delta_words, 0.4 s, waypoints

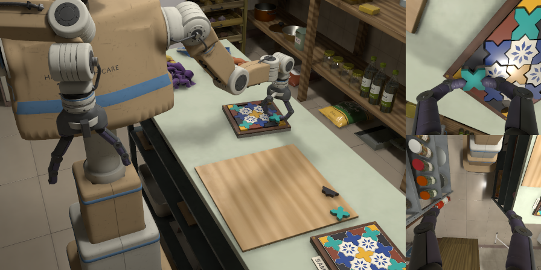R -225 604 739, 0 100 0, 92 0 39, 126, tips 0 -74 146, 0 74 147. L 283 1007 1538, 0 100 0, -85 0 52, 26, tips 0 23 130, 0 -20 131. Base. Camera 1843, 0 58 82, 100 0 0

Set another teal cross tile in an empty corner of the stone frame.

R right 0 L right 1 down 9 near 1 close 15t500494497i500509496 B501500500
